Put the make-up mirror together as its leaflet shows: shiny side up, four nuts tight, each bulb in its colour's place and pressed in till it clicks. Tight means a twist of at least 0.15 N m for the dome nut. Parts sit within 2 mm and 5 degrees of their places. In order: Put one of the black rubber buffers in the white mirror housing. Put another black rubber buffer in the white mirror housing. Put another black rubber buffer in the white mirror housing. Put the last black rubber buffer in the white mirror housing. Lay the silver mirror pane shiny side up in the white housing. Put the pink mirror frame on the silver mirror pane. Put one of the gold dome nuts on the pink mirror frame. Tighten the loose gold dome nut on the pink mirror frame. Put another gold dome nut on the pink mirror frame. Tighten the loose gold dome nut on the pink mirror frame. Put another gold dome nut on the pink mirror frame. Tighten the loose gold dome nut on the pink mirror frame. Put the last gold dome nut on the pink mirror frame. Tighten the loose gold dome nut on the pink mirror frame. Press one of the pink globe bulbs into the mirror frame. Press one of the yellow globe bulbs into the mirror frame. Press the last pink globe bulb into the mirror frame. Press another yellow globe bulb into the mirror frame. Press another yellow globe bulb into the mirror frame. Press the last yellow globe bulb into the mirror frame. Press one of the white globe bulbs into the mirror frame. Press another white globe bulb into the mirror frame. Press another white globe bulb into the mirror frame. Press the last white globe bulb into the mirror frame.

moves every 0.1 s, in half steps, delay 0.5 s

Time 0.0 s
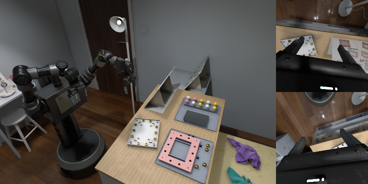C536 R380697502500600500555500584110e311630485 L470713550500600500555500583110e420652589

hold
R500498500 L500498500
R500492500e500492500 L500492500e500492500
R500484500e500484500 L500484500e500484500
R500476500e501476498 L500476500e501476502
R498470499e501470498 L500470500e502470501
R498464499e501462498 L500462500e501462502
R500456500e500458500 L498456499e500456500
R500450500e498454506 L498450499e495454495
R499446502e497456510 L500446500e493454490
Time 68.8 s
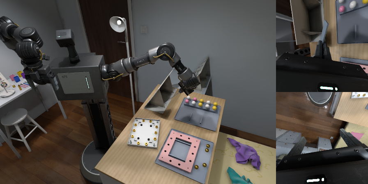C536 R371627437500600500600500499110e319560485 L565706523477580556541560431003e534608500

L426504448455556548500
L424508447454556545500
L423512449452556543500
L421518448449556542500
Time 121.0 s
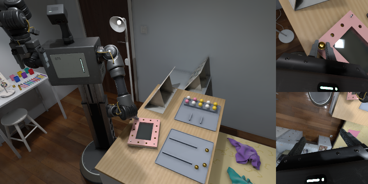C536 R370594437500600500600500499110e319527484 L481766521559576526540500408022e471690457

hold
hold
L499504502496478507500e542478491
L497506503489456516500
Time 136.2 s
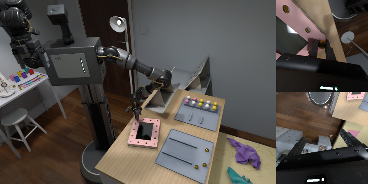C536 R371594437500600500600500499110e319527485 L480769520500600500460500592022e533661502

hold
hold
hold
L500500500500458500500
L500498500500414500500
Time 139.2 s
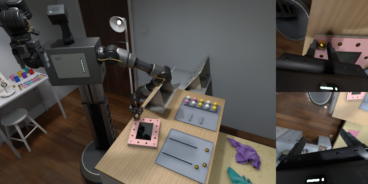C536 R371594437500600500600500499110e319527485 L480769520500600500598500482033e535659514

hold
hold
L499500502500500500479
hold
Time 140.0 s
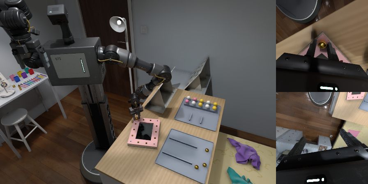C536 R371594437500600500600500499110e319527485 L480769520500600500592500540028e535659516

L500500500500544500500
L500500500500590500500e500500485
L500500500500608500500
L500500500500610500500
L500500500500610500500
L500500500500612500500
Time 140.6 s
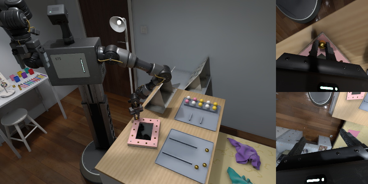C536 R371594437500600500600500499110e319527485 L480769520500600500593500537022e534659516

L500500500500612500500
L500500500500610500500
L500500500500612500500e499502483
L500500500500610500500
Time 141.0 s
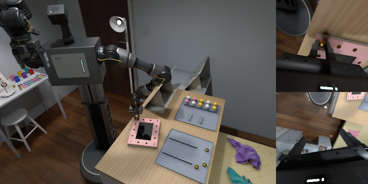C536 R371594437500600500600500499110e319527485 L480769520500600500592500462022e534659513

L500498500500612500500
L500498500500612500500
L500498500500610500500
L500498500500610500500
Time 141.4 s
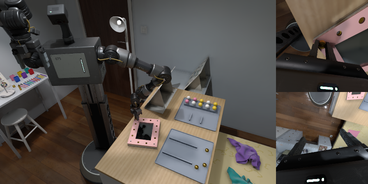C536 R371594437500600500600500499110e319527485 L480769520500600500537500407022e534659511

L500498500500610500500e497502482
L500498500500610500500
L500498500500610500500
L500498500500610500500
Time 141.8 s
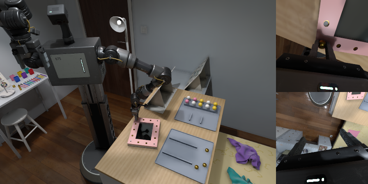C536 R371594437500600500600500499110e319527485 L480769520500600500458500409022e534660509

L500498500500610500500
L500498500500612500500
L500498500500612500500
L500498500500610500500e498502485
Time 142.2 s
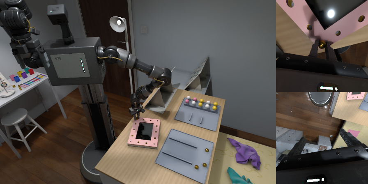C536 R371594437500600500600500499110e319527485 L480769520500600500406500466022e534660506

L500498500500610500500
L500498500500604500500
L500498500500566500500
L500498500500526500514
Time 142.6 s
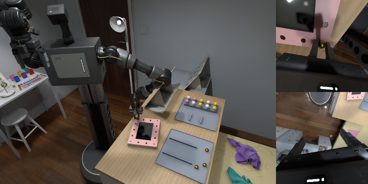C536 R371594437500600500600500499110e319527485 L480769520500600500410500544022e533660505

L500498500500504500511
L500498500500500500500
hold
hold
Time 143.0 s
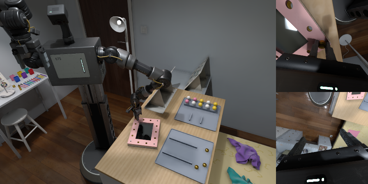C536 R371594437500600500600500499110e319527485 L480769520500600500464500593022e533661502

hold
L500500500500456500500
L500500500500412500500
L500500500500392500500e502498509
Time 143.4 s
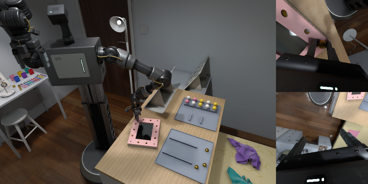C536 R371594437500600500600500499110e319527485 L480769520500600500469500595033e533661502

L498500499500392500500
L498500499500392500500
L500500500500392500500
L500498500500390500500
L500498500500392500500e501498504
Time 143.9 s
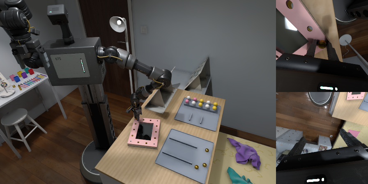C536 R371594437500600500600500499110e319527485 L480769520500600500442500581033e533660504

L499500502500392500500
L498500499500392500500
L500500500500392500500
L500500500500392500500
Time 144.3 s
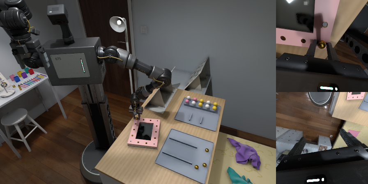C536 R371594437500600500600500499110e319527485 L480769520500600500400500507033e534660507

L500500500501392498500
L500500500501390498500
L500500500500392500500e501500504
L500500500500392500500
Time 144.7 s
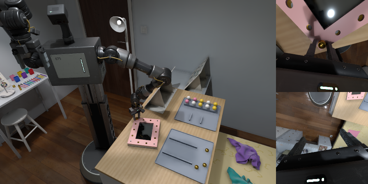C536 R371594437500600500600500499110e319527485 L480769520500600500425500434033e534660508

L500498500500392500500
L499498502500392500500
L500500500500390500500
L500500500500392500500
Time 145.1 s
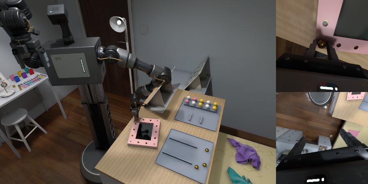C536 R371594437500600500600500499110e319527485 L480769520500600500494500400033e534660511

L500500500500392500500e501498504
L498500499500392500500
L498500499500392500500
L499500502500398500500
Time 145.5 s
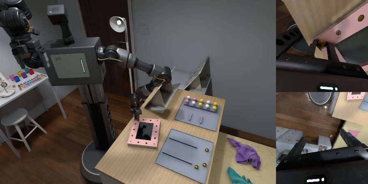C536 R371594437500600500600500499110e319527485 L480769520500600500566500425033e534659513

L500500500500434500500
L500500500500474500500
hold
hold
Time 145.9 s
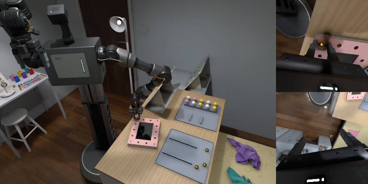C536 R371594437500600500600500499110e319527485 L480769520500600500600500493033e534659514

L500500500500500500479
hold
hold
hold
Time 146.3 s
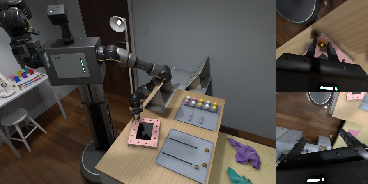C536 R371594437500600500600500499110e319527485 L480769520500600500595500532033e534659515

hold
hold
L500498500500548500500
L500498500500594500500e499500487
L500498500500614500500
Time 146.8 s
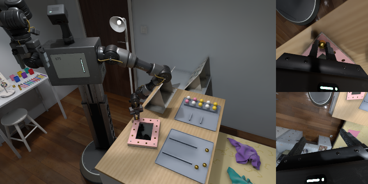C536 R371594437500600500600500499110e319527485 L480769520500600500595500532022e534659515

L500498500500614500500
L500498500500614500500
L500498500500616500500
L500498500500616500500
L500498500500616500500e500500485
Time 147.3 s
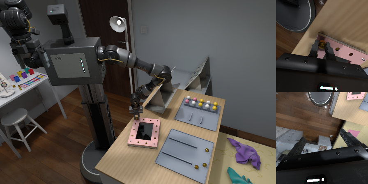C536 R371594437500600500600500499110e319527485 L480769520500600500598500479022e534659514

L500498500500616500500
L500498500500614500500
L500498500500616500500
L500498500500614500500
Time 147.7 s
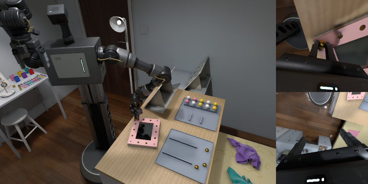C536 R371594437500600500600500499110e319527485 L480769520500600500550500414022e534659512

L500498500500616500500e499500483
L500498500500618500500
L500498500500616500500
L500498500500616500500
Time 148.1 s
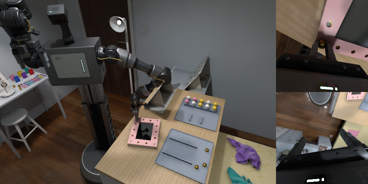C536 R371594437500600500600500499110e319527485 L480769520500600500480500402022e534660510

L500498500500614500500
L500498500500616500500
L500498500500616500500e499502483
L500498500500614500500
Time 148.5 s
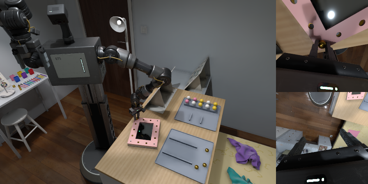C536 R371594437500600500600500499110e319527485 L480769520500600500409500459022e534660507

L500498500500616500500
L500498500500608500500
L500498500500570500500
L500498500500528500514
